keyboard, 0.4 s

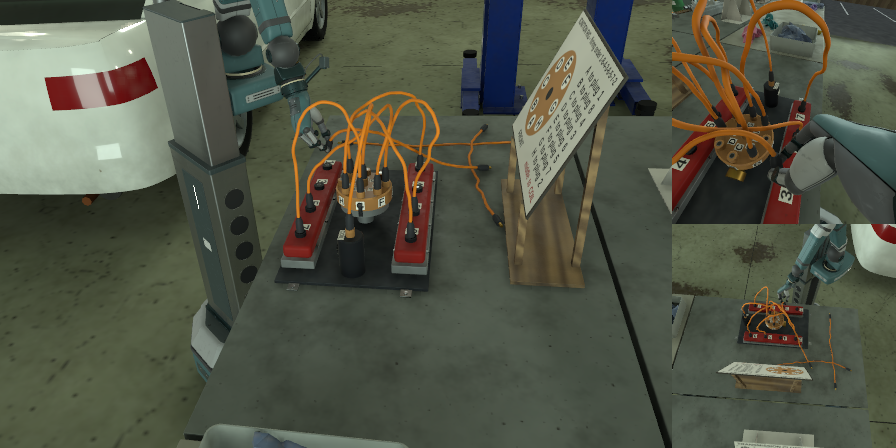R -69 631 1319, 54 84 12, -31 33 -89, 3, tips 16 34 124, 16 59 125, 7 45 63. Base. Camera 1660, -4 55 84, 100 7 0

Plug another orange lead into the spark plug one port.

> d21 f12 s48 k15 l7 x3
